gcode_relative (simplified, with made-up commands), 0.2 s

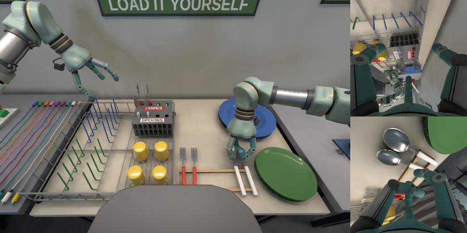R 391 -230 830, -42 2 -91, -91 -5 42, 29, tips 0 25 111, 18 11 146, -18 10 146. L 594 277 1010, 8 -42 -90, 90 42 -11, 109, tips 0 63 146, 54 -31 147, -54 -31 147. Base. Head 0 46. Camera 107 0 1330, 69 0 -72, 0 -100 0

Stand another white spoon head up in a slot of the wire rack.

T1 G91 G1 X-0.5 Y-0.7 Z-1.0 A0.0 B0.0 C0.0 S29.4
T2 G91 G1 X0.1 Y-0.4 Z0.0 A0.0 B0.0 C0.0 S109.5
